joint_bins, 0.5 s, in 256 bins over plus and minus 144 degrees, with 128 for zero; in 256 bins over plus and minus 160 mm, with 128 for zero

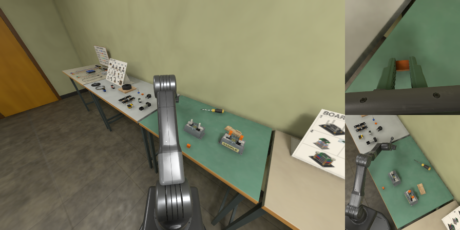R joints -7 60 58 -13 24 -163, 859 9 36, 64 -2 -77, -1 -100 2, 20. Torso joints 443. Base. Camera -80 1 618, 79 1 -61, 1 -100 0

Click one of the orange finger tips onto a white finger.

132 117 148 108 111 132 0 128 128 128 128
